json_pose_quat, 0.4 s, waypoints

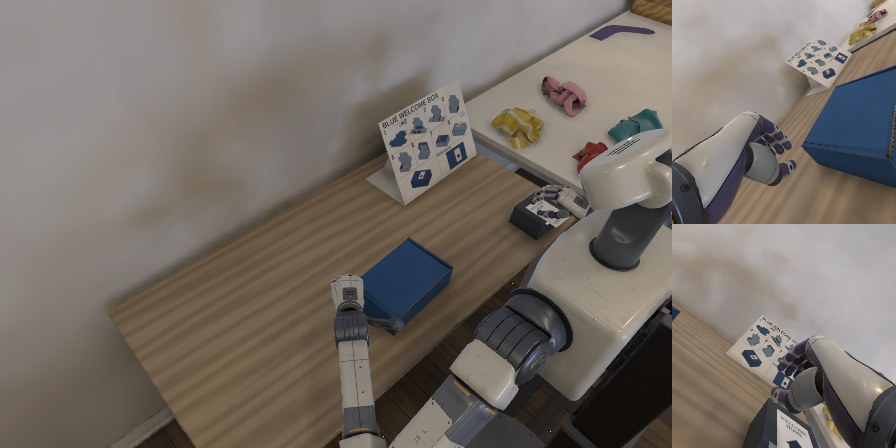R 368 -445 142, 75 16 -65, 63 14 76, 25, tips 15 27 124, 21 67 125, 4 67 125, -13 67 121, -28 69 109. L 473 210 142, 37 -29 -88, -70 55 -47, 16, tips 15 -31 124, 21 -62 126, 4 -62 125, -12 -63 122, -27 -65 109. Base. Camera -68 716 1169, 54 -44 -72, -63 -77 1
{"right": {"position": [0.368, -0.445, 0.142], "rotation": [0.266, 0.569, 0.707, 0.326], "gripper": 0.025, "thumb": [0.015, 0.027, 0.124], "index": [0.021, 0.067, 0.125], "middle": [0.004, 0.067, 0.125], "ring": [-0.013, 0.067, 0.121], "little": [-0.028, 0.069, 0.109]}, "left": {"position": [0.473, 0.210, 0.142], "rotation": [0.106, -0.424, 0.873, -0.215], "gripper": 0.016, "thumb": [0.015, -0.031, 0.124], "index": [0.021, -0.062, 0.126], "middle": [0.004, -0.062, 0.125], "ring": [-0.012, -0.063, 0.122], "little": [-0.027, -0.065, 0.109]}, "base": [0.000, 0.000, 0.000]}

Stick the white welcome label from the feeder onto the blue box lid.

{"right": {"position": [0.367, -0.446, 0.142], "rotation": [0.266, 0.569, 0.706, 0.327]}, "left": {"position": [0.472, 0.209, 0.142], "gripper": 0.017, "thumb": [0.015, -0.031, 0.125], "middle": [0.004, -0.063, 0.125]}, "base": [0.000, 0.000, -0.171]}
